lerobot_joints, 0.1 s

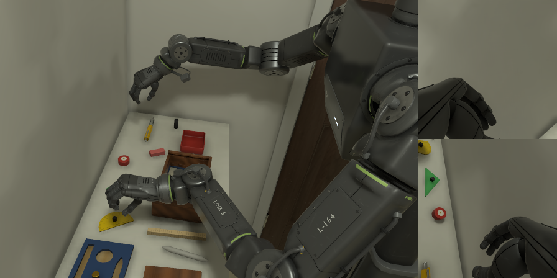R joints 30 45 -29 86 51 -56 -28, 594 -329 951, 18 -24 -96, 79 62 -1, 24, tips 13 21 104, 20 58 105, 5 58 105, -8 34 56, -18 33 50. L joints 23 21 -62 93 -48 -69 81, 551 90 914, 62 22 -75, -76 -5 -64, 20, tips 15 0 104, 17 -32 94, 4 -34 92, -9 -32 89, -18 -35 82. Torso joints 838. Base. Camera 338 636 1516, 3 -82 -57, -99 -12 12
{"right_j1.pos": 30.0, "right_j2.pos": 45.0, "right_j3.pos": -28.6, "right_j4.pos": 85.6, "right_j5.pos": 51.4, "right_j6.pos": -55.8, "right_j7.pos": -27.5, "right_grip.pos": 30, "right_thumb_x.pos": 12.7, "right_thumb_y.pos": 20.9, "right_thumb_z.pos": 104.4, "right_index_x.pos": 19.9, "right_index_y.pos": 57.8, "right_index_z.pos": 105.1, "right_middle_x.pos": 5.2, "right_middle_y.pos": 57.7, "right_middle_z.pos": 105.1, "right_ring_x.pos": -8.3, "right_ring_y.pos": 33.6, "right_ring_z.pos": 55.7, "right_little_x.pos": -18.2, "right_little_y.pos": 33.1, "right_little_z.pos": 50.4, "left_j1.pos": 23.0, "left_j2.pos": 21.2, "left_j3.pos": -62.4, "left_j4.pos": 93.3, "left_j5.pos": -48.3, "left_j6.pos": -69.4, "left_j7.pos": 81.5, "left_grip.pos": 25, "left_thumb_x.pos": 14.7, "left_thumb_y.pos": 0.2, "left_thumb_z.pos": 104.3, "left_index_x.pos": 16.8, "left_index_y.pos": -31.7, "left_index_z.pos": 93.8, "left_middle_x.pos": 4.0, "left_middle_y.pos": -33.5, "left_middle_z.pos": 92.2, "left_ring_x.pos": -8.6, "left_ring_y.pos": -32.3, "left_ring_z.pos": 89.2, "left_little_x.pos": -17.6, "left_little_y.pos": -35.1, "left_little_z.pos": 82.3, "t1.pos": 838.5, "forward.pos": 0.0, "left.pos": 0.0, "turn_left.pos": 0.0}

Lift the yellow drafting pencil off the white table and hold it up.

{"right_j1.pos": 35.4, "right_j2.pos": 41.6, "right_j3.pos": -28.6, "right_j4.pos": 71.0, "right_j5.pos": 53.4, "right_j6.pos": -64.3, "right_j7.pos": -20.9, "right_grip.pos": 30, "right_thumb_x.pos": 12.8, "right_thumb_y.pos": 20.6, "right_thumb_z.pos": 104.6, "right_index_x.pos": 20.1, "right_index_y.pos": 57.8, "right_index_z.pos": 105.6, "right_middle_x.pos": 5.1, "right_middle_y.pos": 57.2, "right_middle_z.pos": 105.2, "right_ring_x.pos": -8.3, "right_ring_y.pos": 33.4, "right_ring_z.pos": 55.9, "right_little_x.pos": -18.1, "right_little_y.pos": 33.2, "right_little_z.pos": 50.4, "left_j1.pos": 23.0, "left_j2.pos": 21.2, "left_j3.pos": -62.4, "left_j4.pos": 93.3, "left_j5.pos": -48.3, "left_j6.pos": -69.4, "left_j7.pos": 81.5, "left_grip.pos": 25, "left_thumb_x.pos": 14.6, "left_thumb_y.pos": 0.3, "left_thumb_z.pos": 104.3, "left_index_x.pos": 16.8, "left_index_y.pos": -31.6, "left_index_z.pos": 93.7, "left_middle_x.pos": 4.0, "left_middle_y.pos": -33.5, "left_middle_z.pos": 92.2, "left_ring_x.pos": -8.4, "left_ring_y.pos": -32.7, "left_ring_z.pos": 89.8, "left_little_x.pos": -17.6, "left_little_y.pos": -35.9, "left_little_z.pos": 83.0, "t1.pos": 838.5, "forward.pos": 0.1, "left.pos": 0.1, "turn_left.pos": 0.0}
